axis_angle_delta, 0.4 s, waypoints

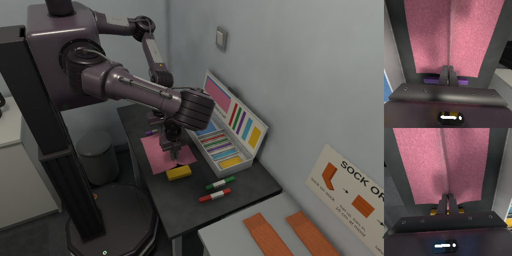R 329 -186 38, 0 0 -100, 100 -3 0, 5. L 333 -15 38, 0 0 -100, -100 4 0, 2. Base. Camera 56 -884 847, 34 68 -65, 90 -43 3

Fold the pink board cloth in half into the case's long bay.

right position: 0.0 0.0 1.0; gripper: 0.4
left position: 0.0 0.0 1.0; gripper: 0.4
